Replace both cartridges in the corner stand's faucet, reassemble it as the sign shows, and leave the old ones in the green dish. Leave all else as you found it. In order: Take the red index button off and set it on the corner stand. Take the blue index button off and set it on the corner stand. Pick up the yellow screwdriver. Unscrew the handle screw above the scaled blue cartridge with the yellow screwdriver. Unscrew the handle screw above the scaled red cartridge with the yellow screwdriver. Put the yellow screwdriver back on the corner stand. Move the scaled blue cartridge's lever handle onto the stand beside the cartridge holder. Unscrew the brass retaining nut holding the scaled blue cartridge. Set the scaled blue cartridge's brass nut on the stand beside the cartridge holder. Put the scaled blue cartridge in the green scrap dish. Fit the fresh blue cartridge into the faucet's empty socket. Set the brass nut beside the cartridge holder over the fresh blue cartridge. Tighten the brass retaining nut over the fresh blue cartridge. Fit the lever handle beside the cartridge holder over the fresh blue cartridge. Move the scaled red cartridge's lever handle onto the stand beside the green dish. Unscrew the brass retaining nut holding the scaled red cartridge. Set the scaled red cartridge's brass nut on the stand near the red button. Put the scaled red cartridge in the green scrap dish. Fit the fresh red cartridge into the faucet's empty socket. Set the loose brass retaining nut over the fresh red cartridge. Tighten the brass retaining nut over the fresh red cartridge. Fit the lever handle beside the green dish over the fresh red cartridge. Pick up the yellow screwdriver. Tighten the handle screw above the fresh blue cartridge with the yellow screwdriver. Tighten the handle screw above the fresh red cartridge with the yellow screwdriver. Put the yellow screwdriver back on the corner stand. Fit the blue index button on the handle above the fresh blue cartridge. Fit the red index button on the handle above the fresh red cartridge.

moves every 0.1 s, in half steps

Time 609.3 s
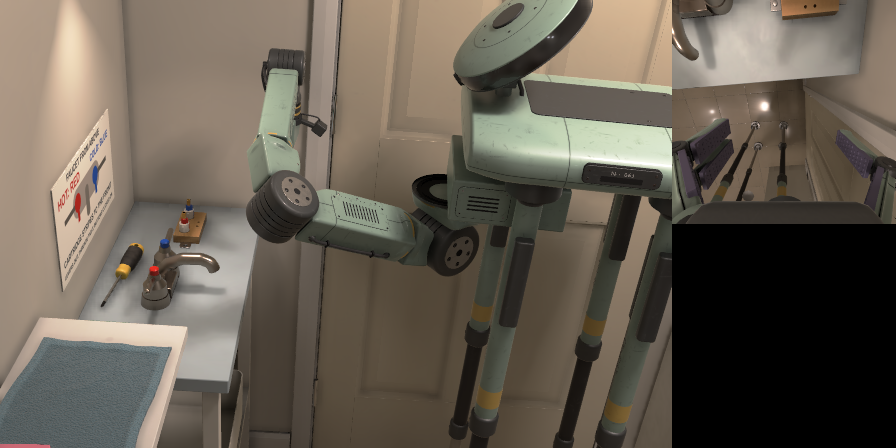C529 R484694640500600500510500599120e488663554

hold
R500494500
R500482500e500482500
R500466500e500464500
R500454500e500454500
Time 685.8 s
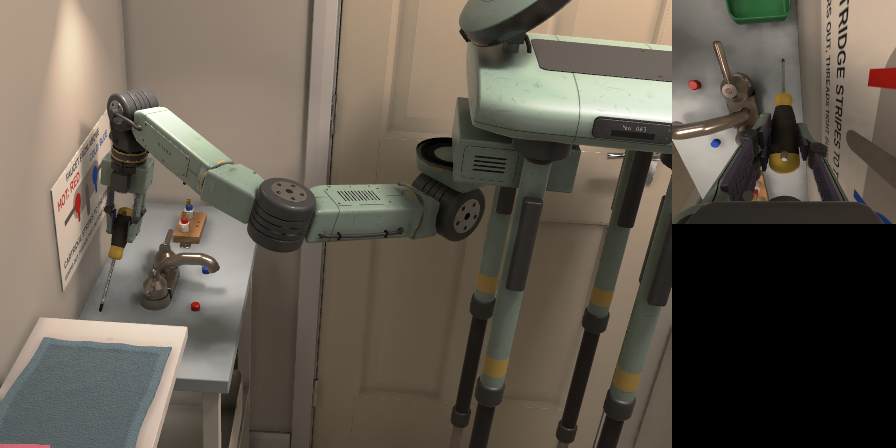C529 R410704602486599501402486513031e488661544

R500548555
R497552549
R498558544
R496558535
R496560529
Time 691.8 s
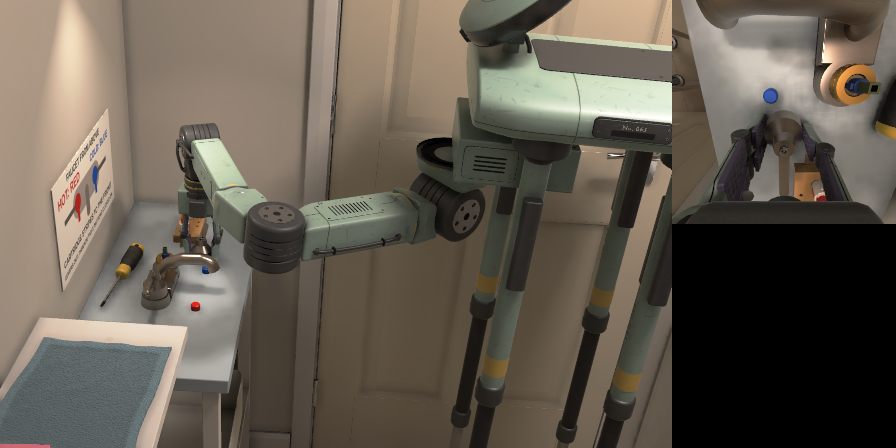C529 R444730627500600500400500502044e485673546

R500510500
hold
hold
hold
R500500500500500500514
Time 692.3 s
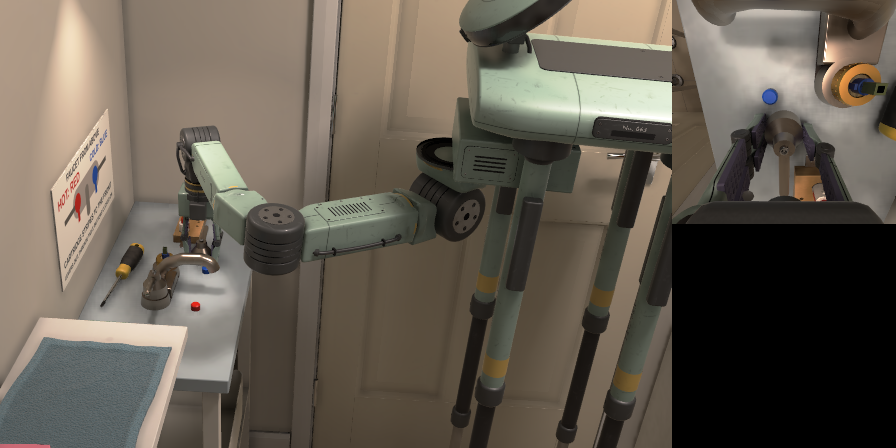C529 R444731627500600500400500502044e485673546

hold
hold
hold
hold
hold
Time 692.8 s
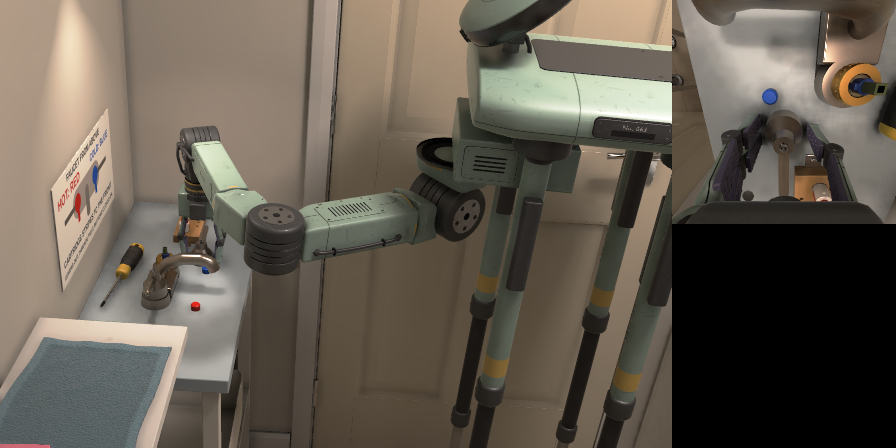C529 R444731627500600500400500502058e485673546

hold
hold
R500462500
R500424500
R500408500
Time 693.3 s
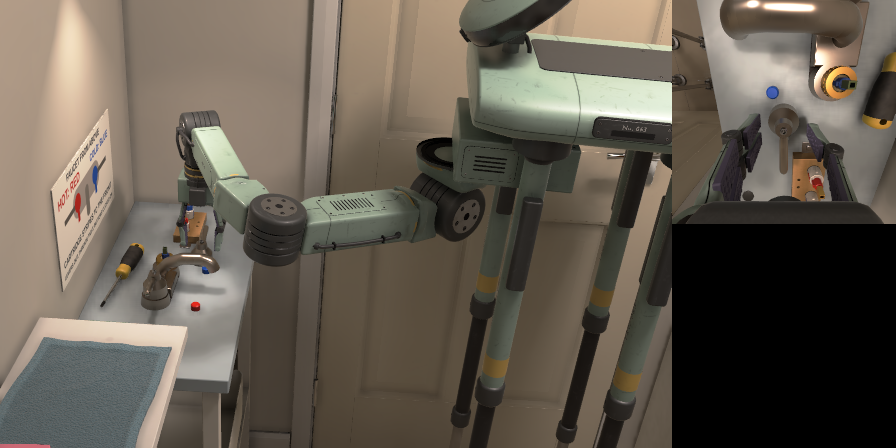C529 R444720627500600500400500502058e485669546

R495412494500504500487
R474432475499526498500
R450456456499550498500e507474496
R431486441500572500500e508482494
R431514438500576500500e505506490
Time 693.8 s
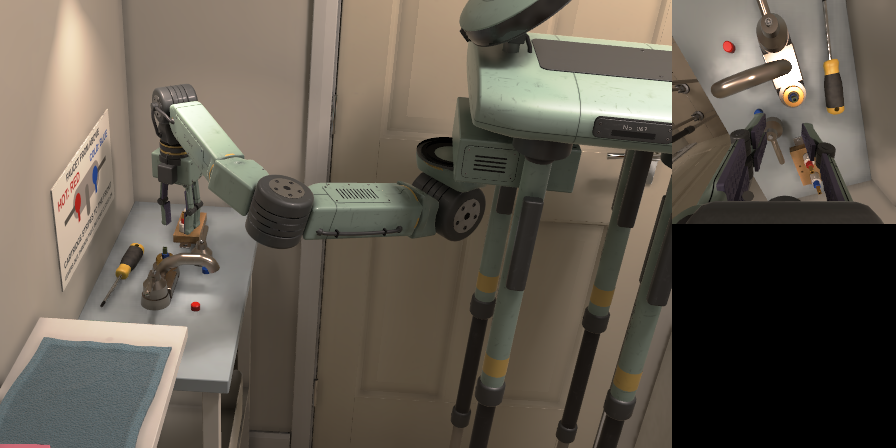C529 R432708616500600500409500542045e487661546

R452544456500550500500
R477568480
R495570497498504501500
R500556500
R500538500
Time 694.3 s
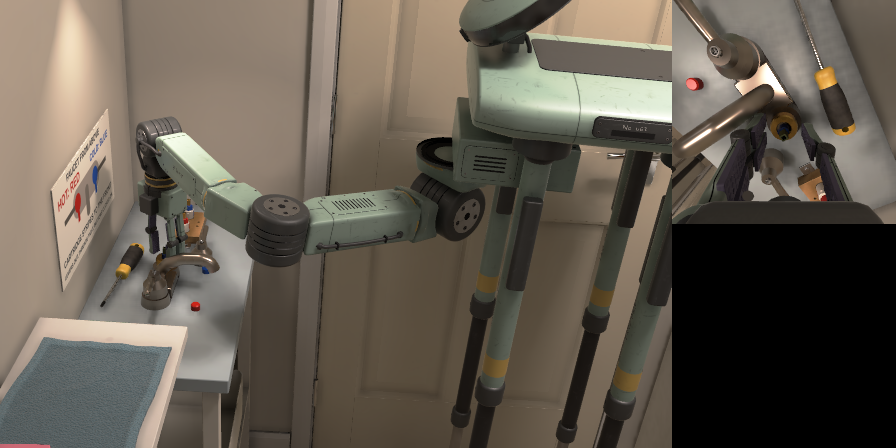C529 R427723612500600500417501556045e487668545

R500524500
hold
R500502500500500500479
hold
hold
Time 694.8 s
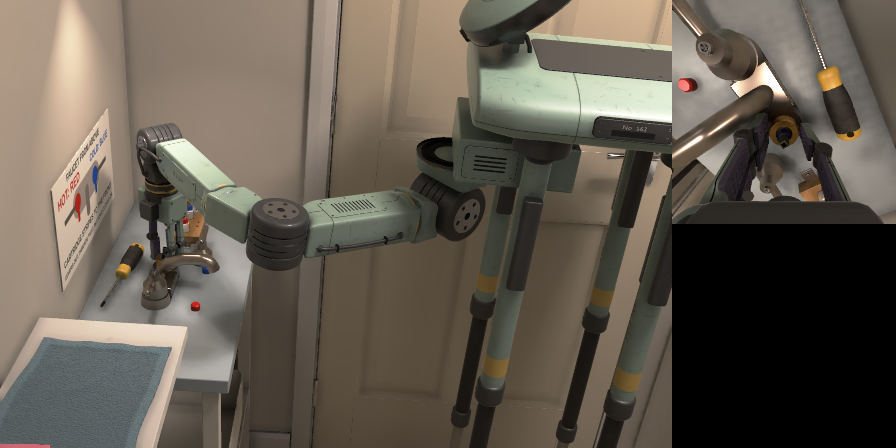C529 R427725612500600500417500556037e487670544

hold
hold
hold
hold
hold
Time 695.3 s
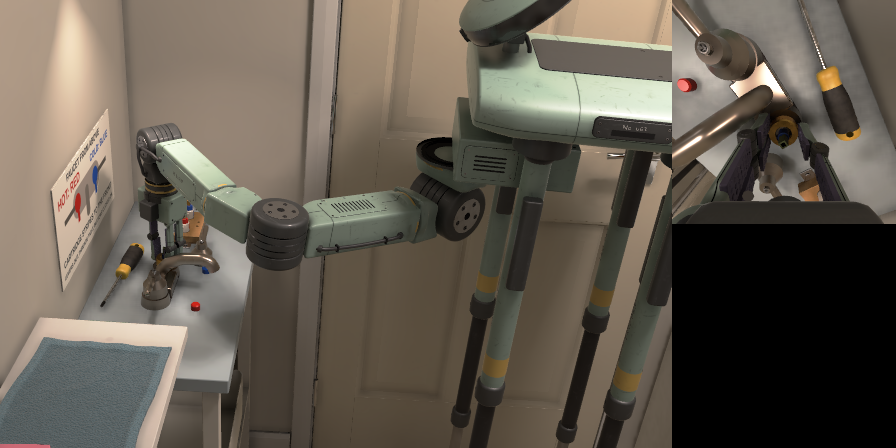C529 R427725612500600500417500556035e487670544

hold
hold
R503500500500476500500
R503500500500448500500
R502500499500418500500
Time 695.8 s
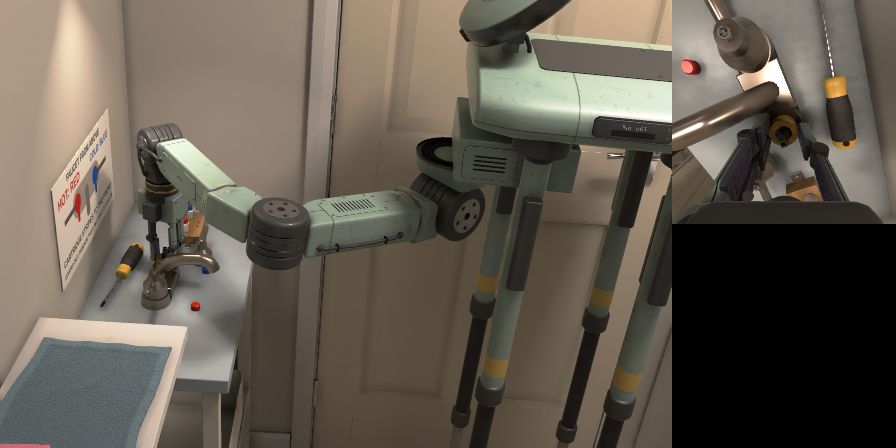C529 R427725612500600500406500533034e487669544

R502500499500394500500
R502500499500384500500
R502500499500384500500
R503500500500384500500
R503500500500382500500
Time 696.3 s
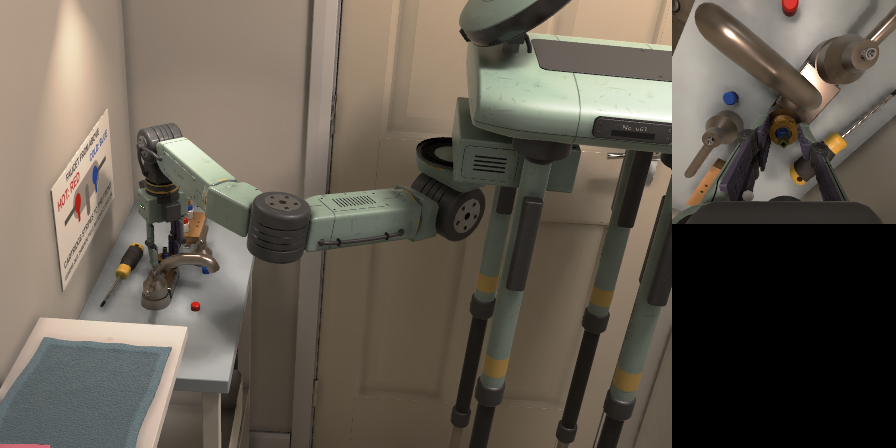C529 R427725612500600500426500432034e487667544

R503498500500384500500e502496499
R503498500500384500500
R503498500500384500500
R501498502500384500500
R501498502500384500500
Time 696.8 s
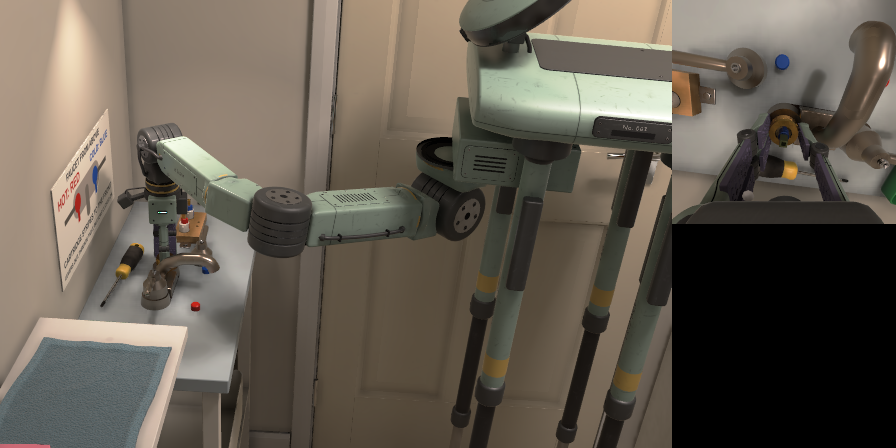C529 R427725612500600500526500404034e487664544

R501498502500384500500
R500498500500384500500
R500498500500384500500
R500498500500384500500
R500500500500390500500
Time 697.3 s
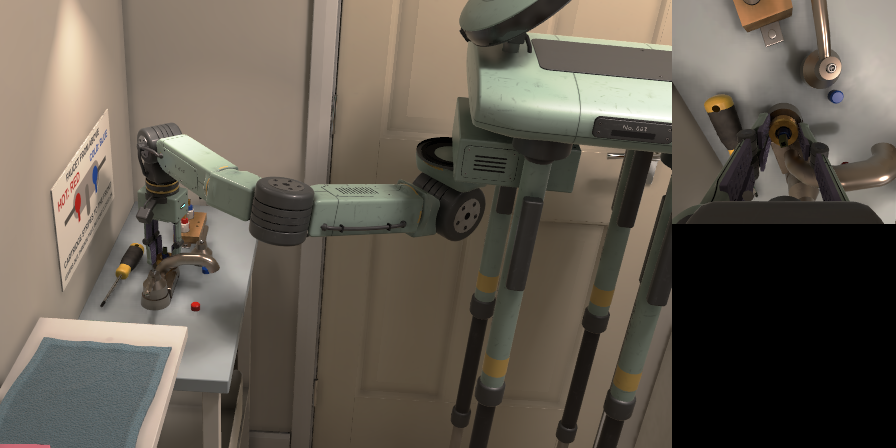C529 R427725612500600500598500479034e488660545

R500500500500408500500e501492502
R500500500500436500510
R500498500500464500508
hold
R500500500
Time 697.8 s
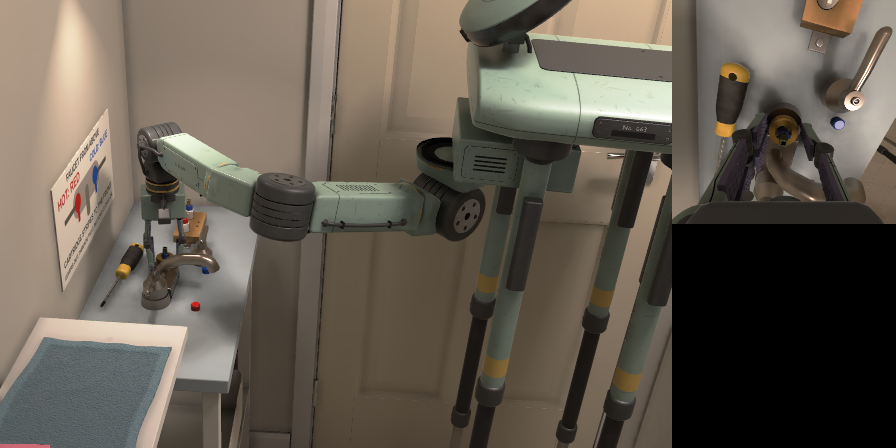C529 R427725612500600500598500520043e488658545

hold
hold
R500500500500508500500
R500500500500546500500
R500500500500588500500
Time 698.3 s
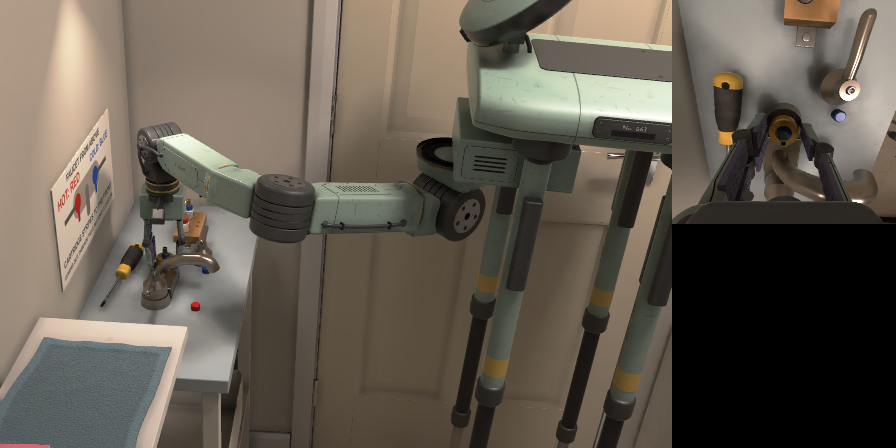C529 R427725612500600500600500496043e488658545

R500500500500606500500
R500500500500610500500
R500500500500610500500
R500500500500608500500
R500500500500610500500
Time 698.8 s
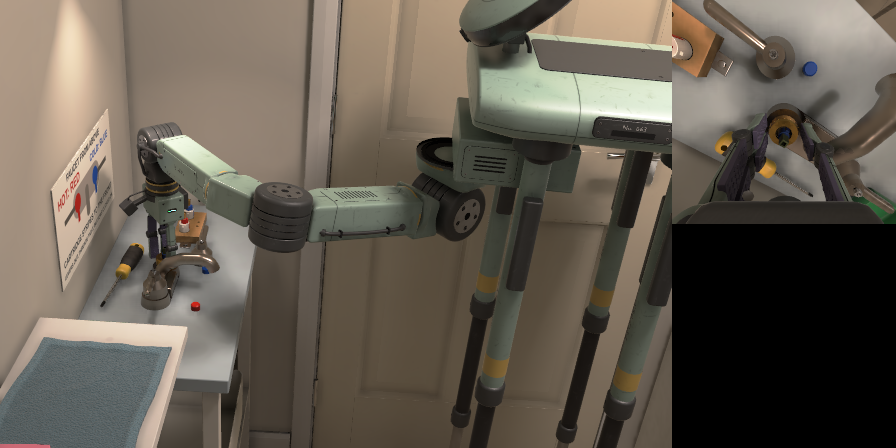C529 R427725612500600500547500412043e488662545

R500500500500610500500
R500500500500610500500
R500502500500610500500
R500502500500612500500e497518500
R500500500500610500500
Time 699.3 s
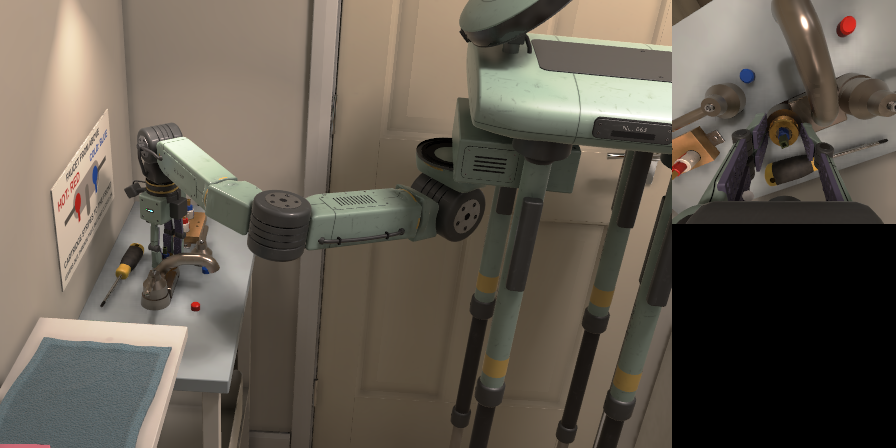C529 R427725612500600500447500415043e487666544

R500498500500610500500
R500500500500610500500
R500500500500608500500
R500500500500610500500
R500500500500612500500
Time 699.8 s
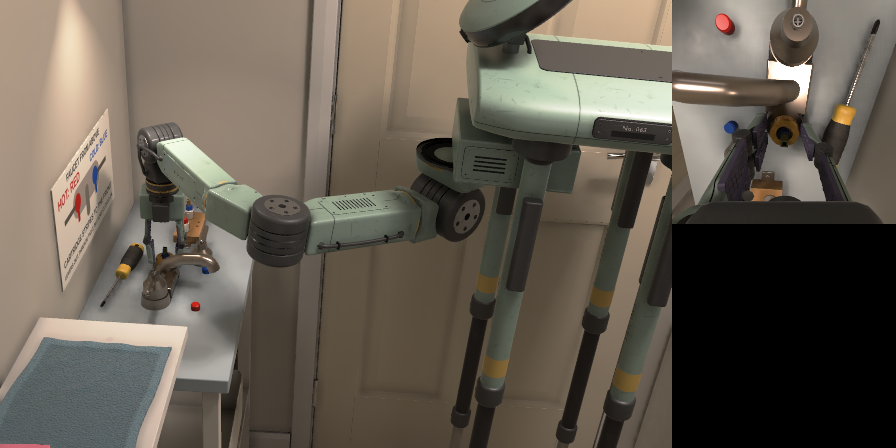C529 R427725612500600500400500503043e487668544

R500500500500604500500
R500500500500586500500
R500500500500560500488
R500500500500534500500
hold
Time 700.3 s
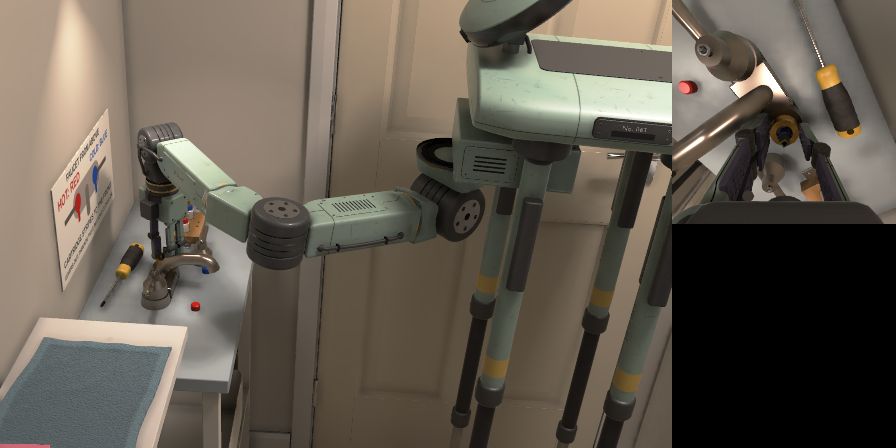C529 R427725612500600500419500559035e487669544

hold
hold
hold
hold
hold
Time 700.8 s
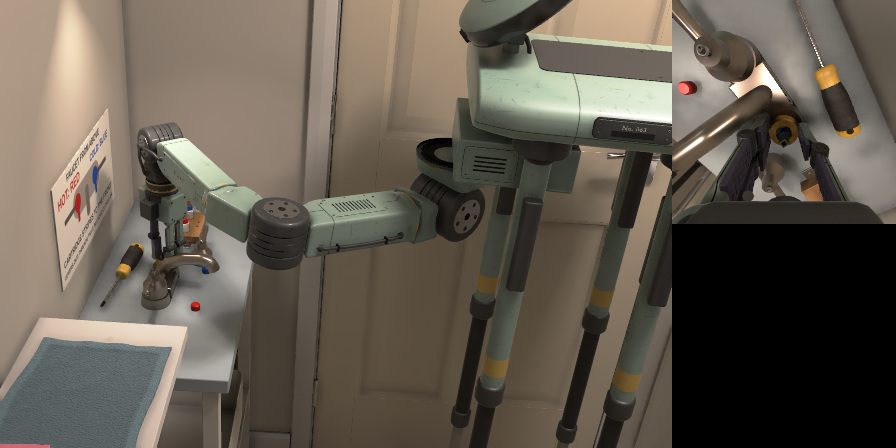C529 R427725612500600500419500559035e487669544

R500500500500454500500
R500500500500406500500e498502501
R500500500500392500500
R500500500500392500500
R500500500500390500500
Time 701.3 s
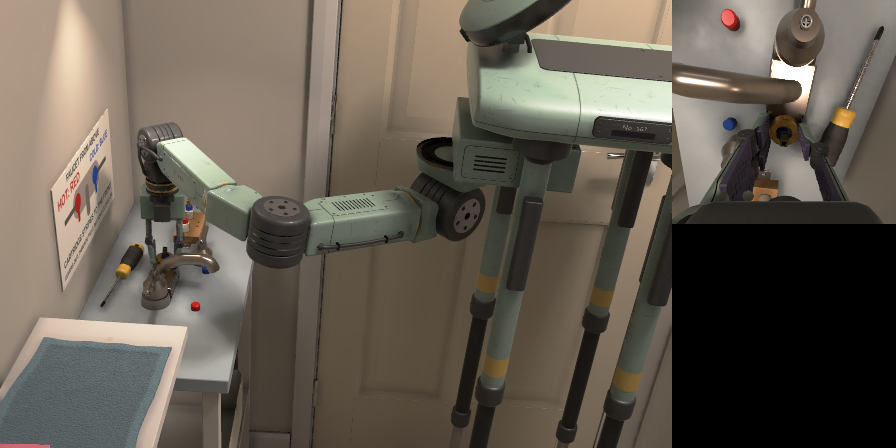C529 R427725612500600500403500476035e487669544

R500500500500388500500
R500500500500392500500
R500500500500390500500
R500500500500390500500
R502500499500390500500
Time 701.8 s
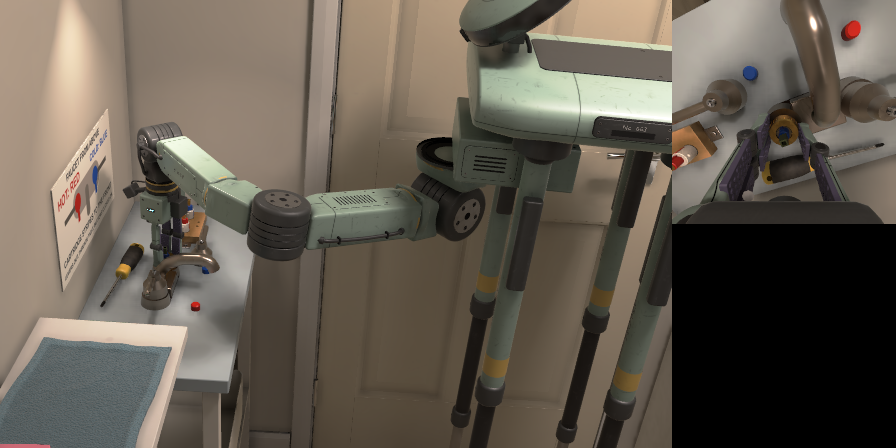C529 R427725612500600500471500404035e487666544

R502500499500390500500
R500500500500390500500
R500500500500388500500
R500500500500390500500
R502500499500392500500e502496499
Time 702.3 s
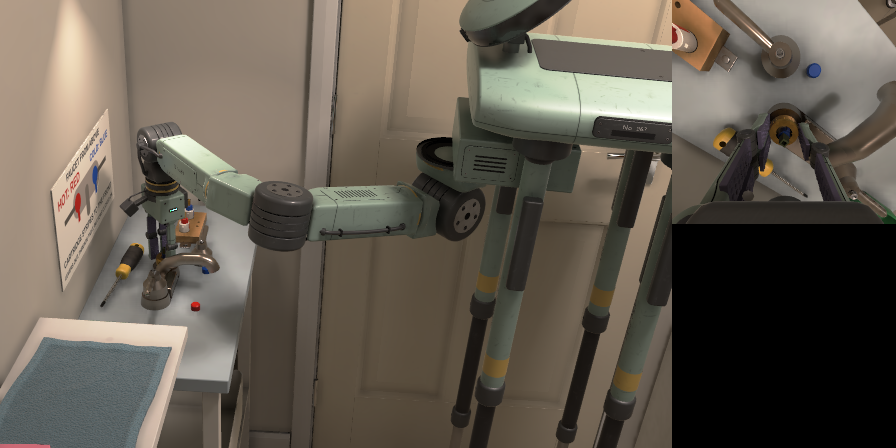C529 R427725612500600500569500427035e487662545

R502502499500392500500
R500502500500390500500
R500502500500394500500
R500500500500414500500
R502500499500436500510
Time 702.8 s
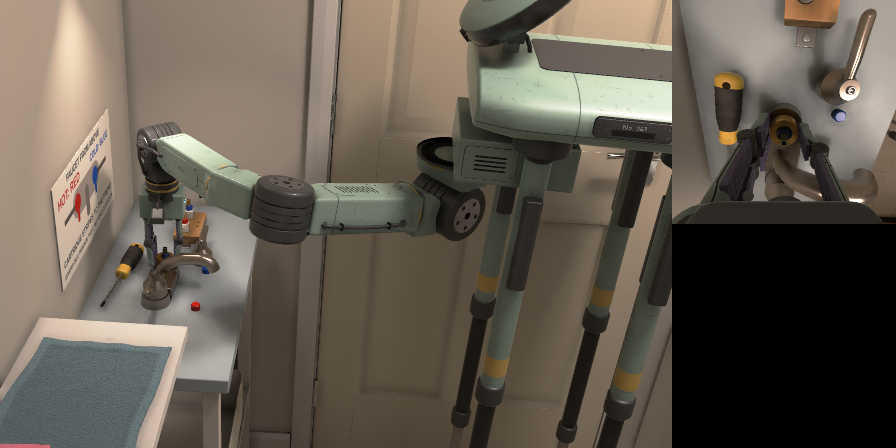C529 R427725612500600500599500510035e488659545

R502500499500466500507
R500500500500490500500
hold
hold
hold
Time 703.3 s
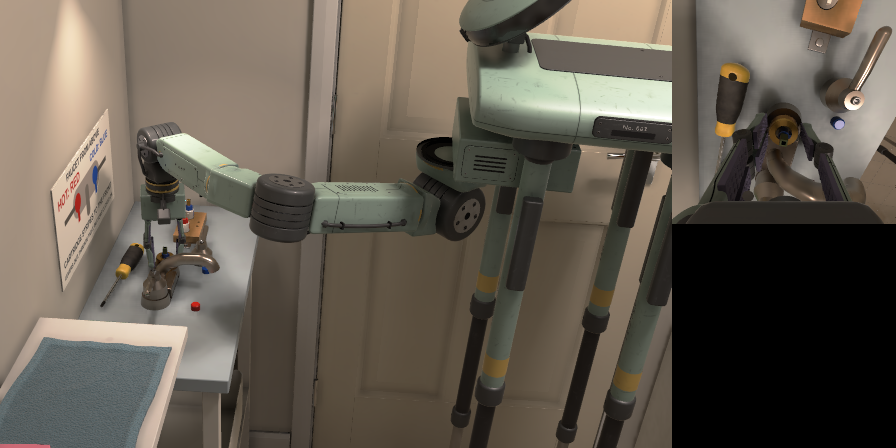C529 R427725612500600500598500520042e488658545

R500500500500508500500
R500500500500546500500
R500500500500588500500
R500500500500606500500
R500500500500608500500
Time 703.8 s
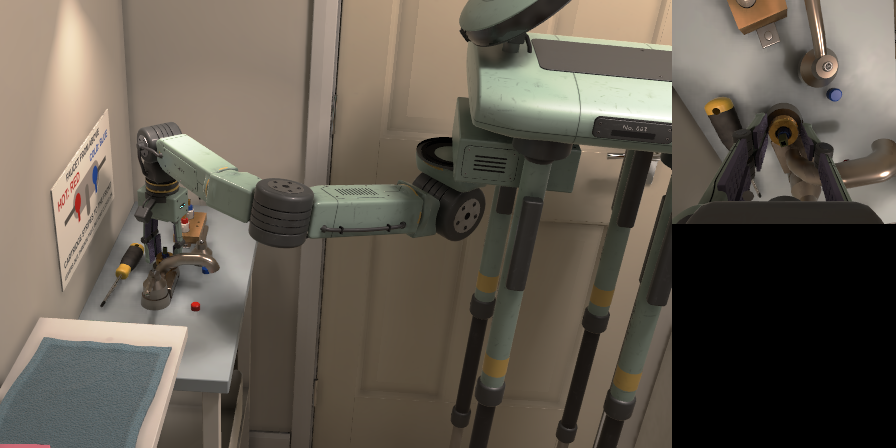C529 R427725612500600500590500455042e488660545

R500500500500608500500
R500500500500608500500
R500500500500608500500
R500500500500610500500
R500500500500610500500
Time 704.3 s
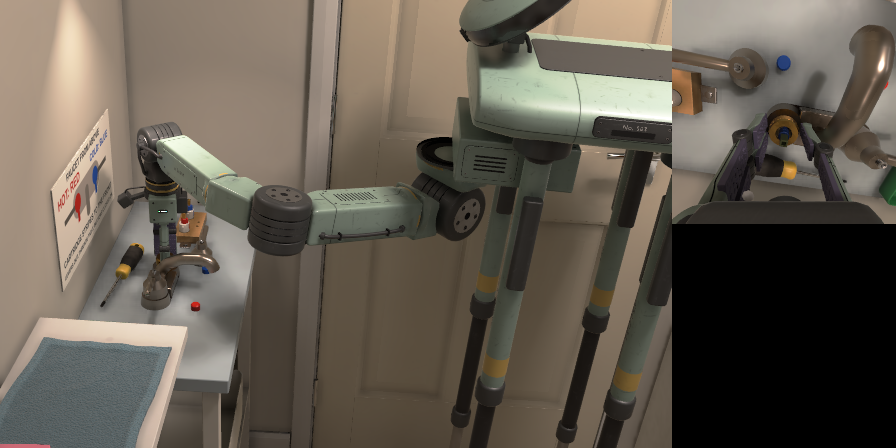C529 R427725612500600500508500400042e487664545

R500500500500608500500
R500500500500612500500e497518500
R500500500500610500500
R500502500500608500500
R500500500500610500500
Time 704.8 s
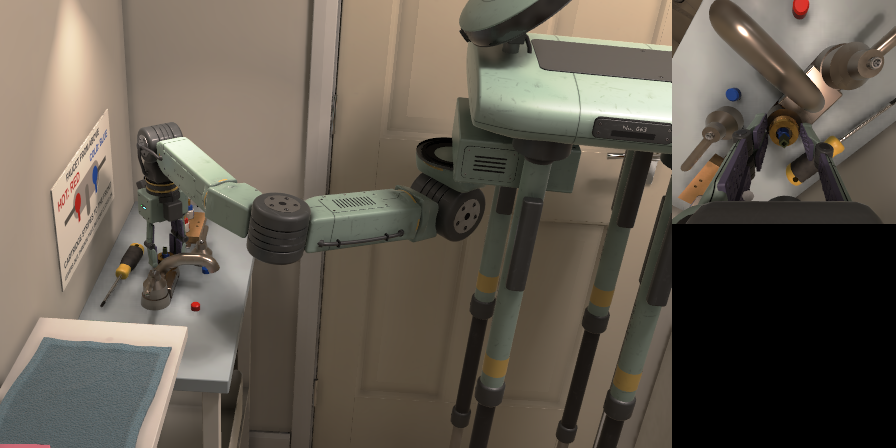C529 R427725612500600500418500443042e487667544

R500500500500612500500
R500500500500610500500
R500500500500608500500
R500500500500604500500
R500500500500588500500
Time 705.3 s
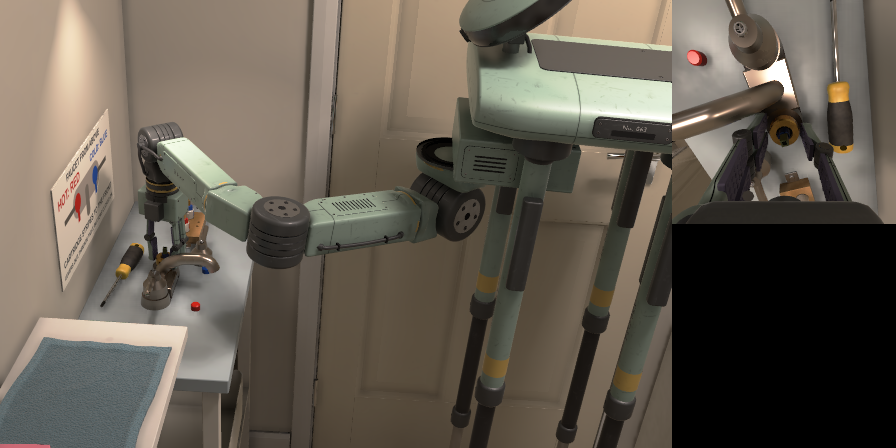C529 R427725612500600500408500540042e487669544

R500500500500564500489
R500500500500534500500
hold
hold
hold
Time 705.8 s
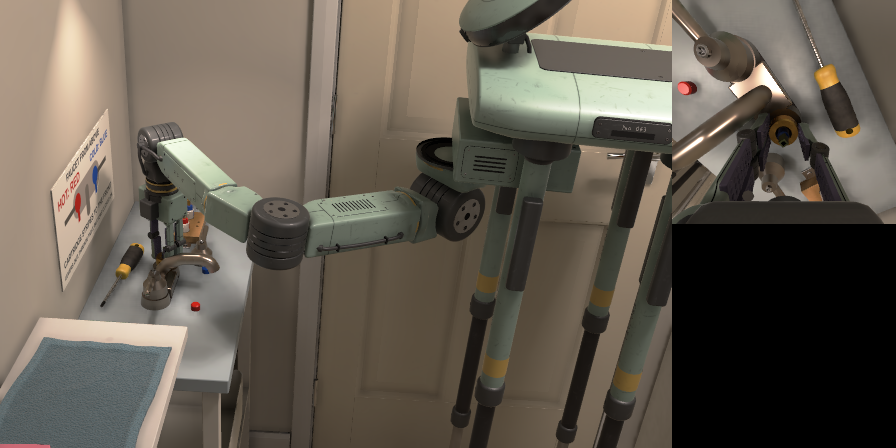C529 R427725612499600500419499559035e487669544

hold
hold
hold
R502500499499454498500
R502500499499406498500e500502500
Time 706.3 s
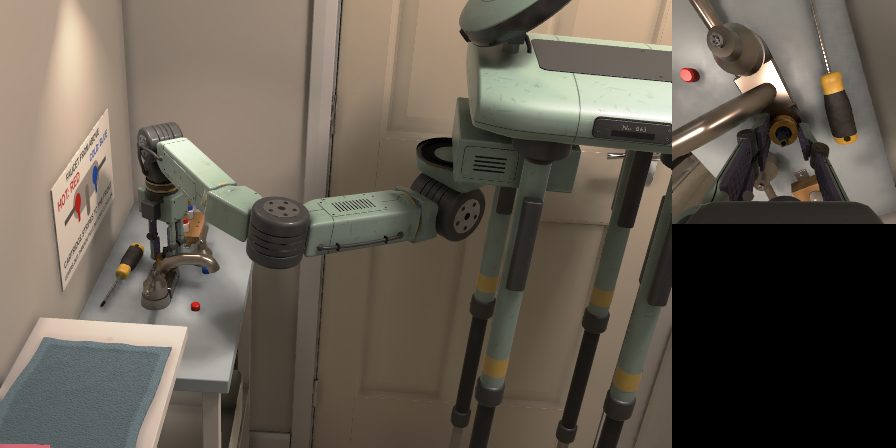C529 R427725612500600500408500539035e487669544

R502500499500388500500
R502500499502388499500
R503500500502390499500
R503500500500386500500
R503500500499386498500
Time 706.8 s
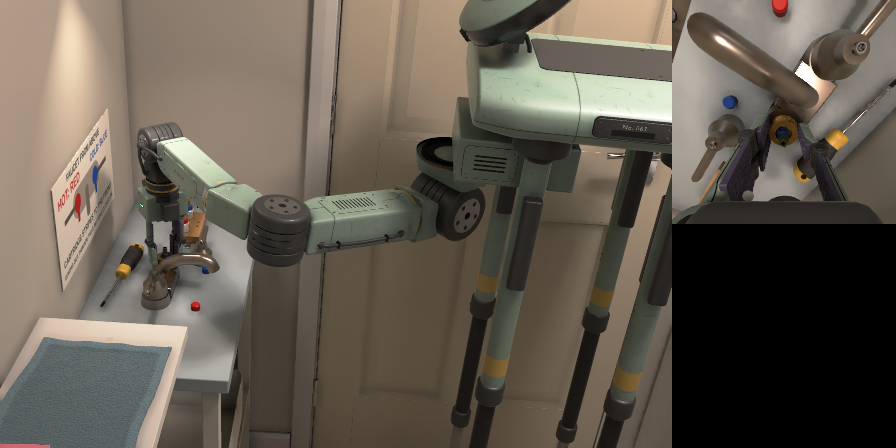C529 R427725612500600500420500440035e487668544

R501500502499390498500
R501500502500386500500
R501500502500388500500
R500500500500390500500
R500500500500390500500
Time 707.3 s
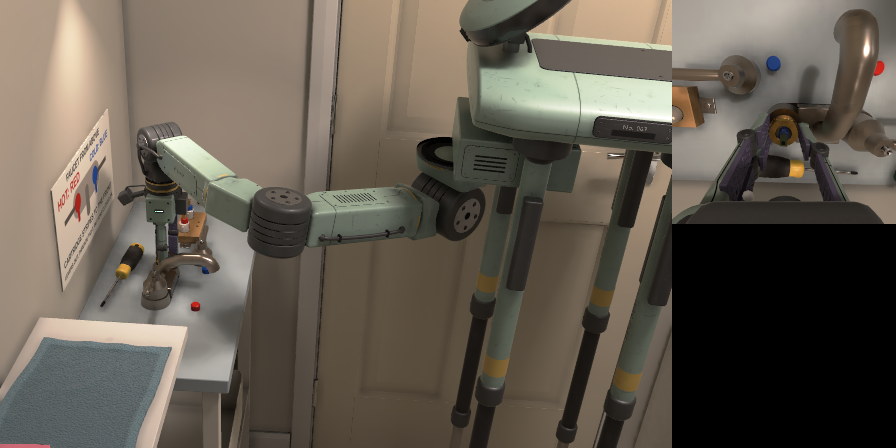C529 R427725612500600500513500401035e487664544

R500500500500388500500
R500500500500390500500
R500500500500390500500e501490502
R500500500500390500500
R500500500500392500500
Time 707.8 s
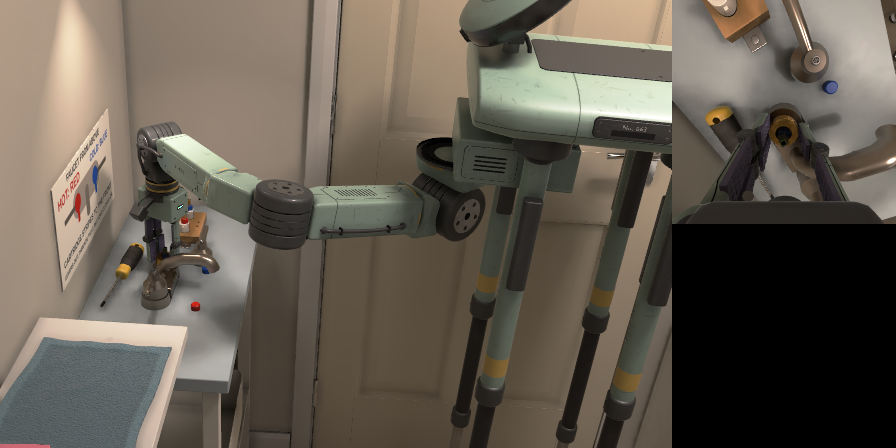C529 R427724612500600500592500461035e488661545

R500500500500392500500
R500500500500412500500
R500500500500440500510
R500500500500466500507
hold
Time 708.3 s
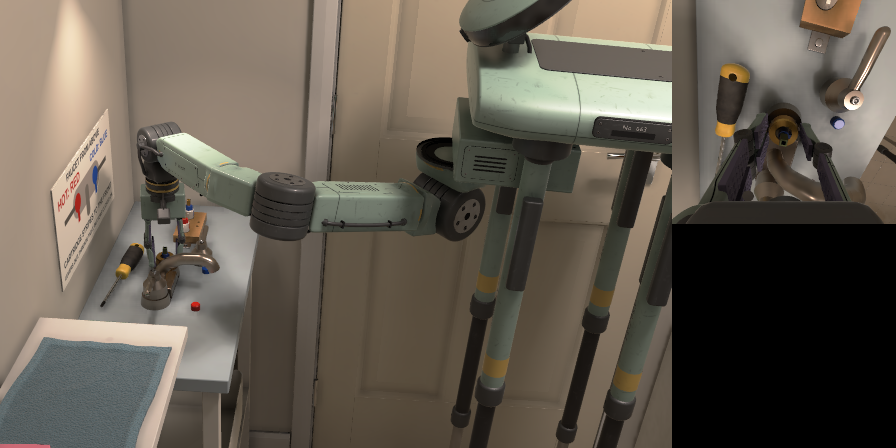C529 R427724612500600500598500520042e488658545

hold
hold
hold
R500500500500508500500
R500500500500546500500e499516496
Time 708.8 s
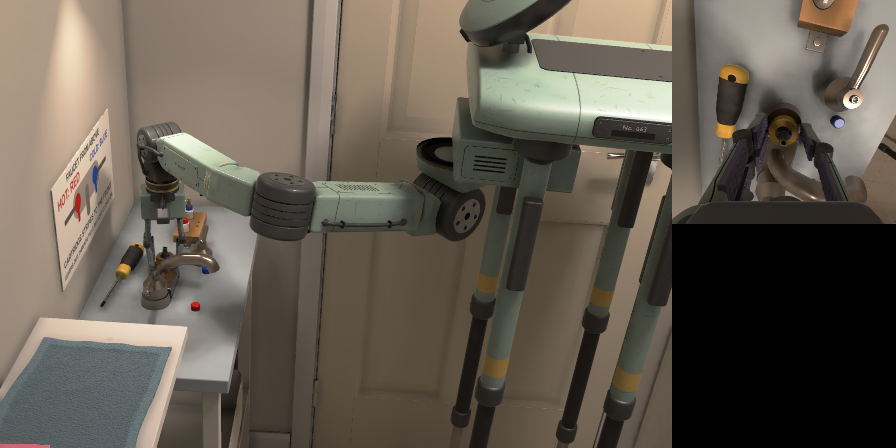C529 R427724612500600500599500513042e488658545

R500500500500588500500
R500502500500606500500
R500500500500608500500
R500500500500608500500
R500500500500610500500
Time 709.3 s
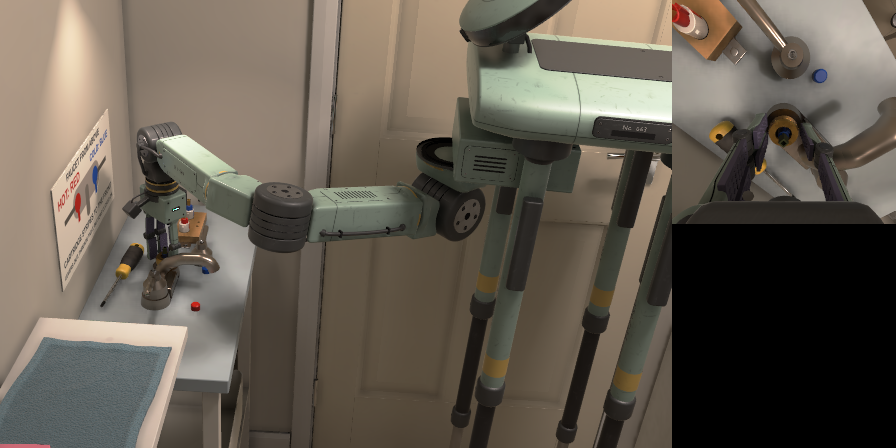C529 R427725612500600500564500424042e487662545

R500500500500608500500
R500500500500610500500
R500500500500610500500
R500500500500610500500
R500500500500612500500
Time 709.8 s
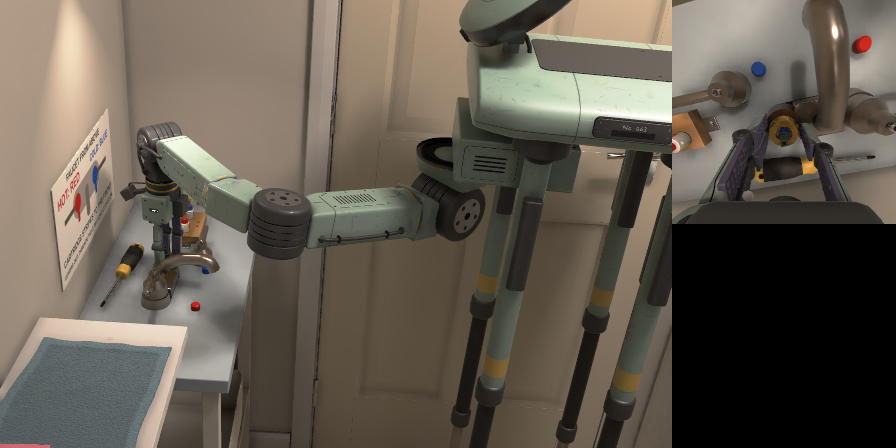C529 R427724612500600500466500406042e487665545

R500500500500610500500
R500500500500608500500
R500500500500610500500
R500500500500612500500e499518498
R500500500502610499500
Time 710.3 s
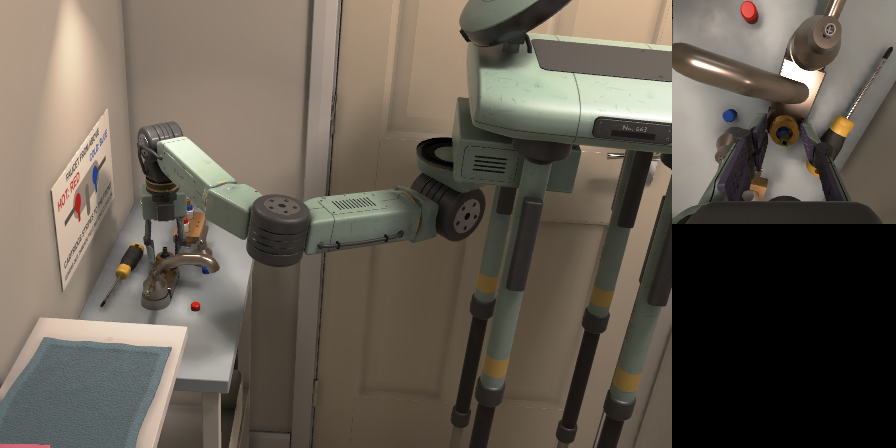C529 R428724612500600500402500482042e487668544

R500502500502612499500
R500500500500604500500
R500500500500586500500
R500500500500562500489
R500500500500534500500
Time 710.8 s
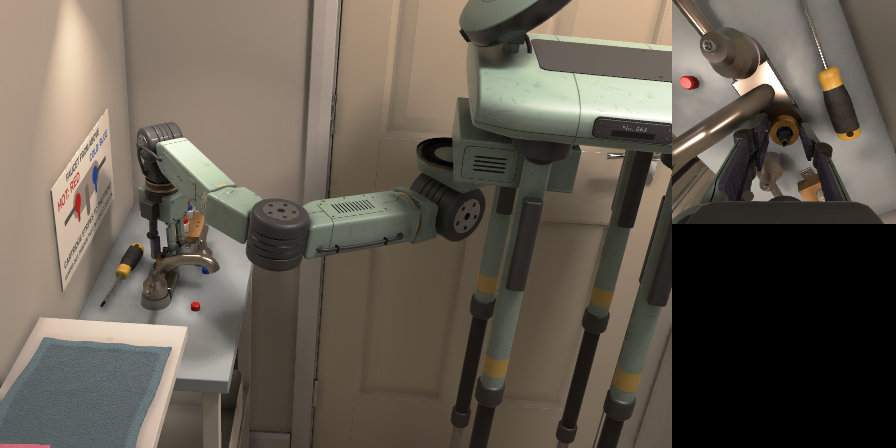C529 R427725612500600500418500557038e487670544

hold
hold
hold
hold
hold
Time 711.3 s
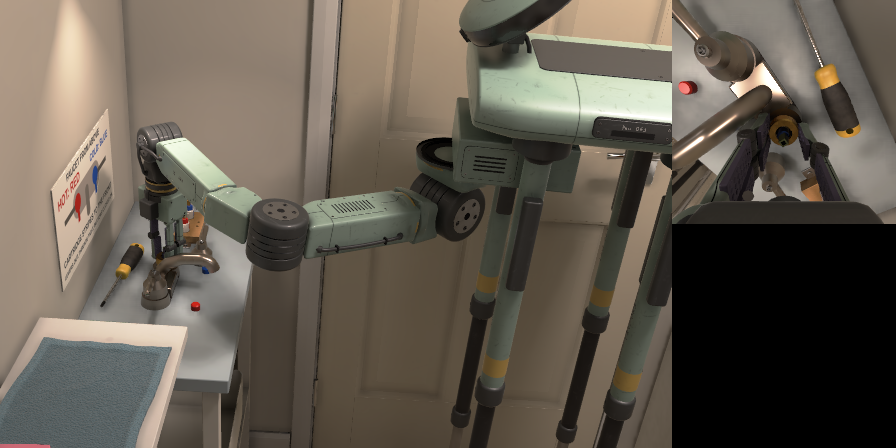C529 R427725612500600500419500559035e486670544

hold
R502500499500454500500
R502500499500406500500
R502500499500390500500
R502500499500388500500
